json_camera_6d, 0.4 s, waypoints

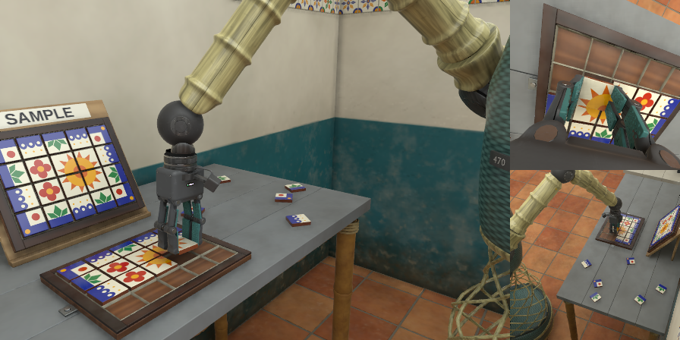R -151 137 795, -4 97 22, -63 15 -76, 49. Base. Camera 410, -1 -96 -28
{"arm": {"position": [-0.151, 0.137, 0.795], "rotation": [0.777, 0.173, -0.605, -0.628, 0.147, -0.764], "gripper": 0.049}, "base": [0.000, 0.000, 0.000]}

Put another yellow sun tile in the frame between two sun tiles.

{"arm": {"position": [-0.151, 0.152, 0.800], "rotation": [0.777, 0.173, -0.605, -0.628, 0.147, -0.764], "gripper": 0.041}, "base": [0.000, 0.000, 0.000]}
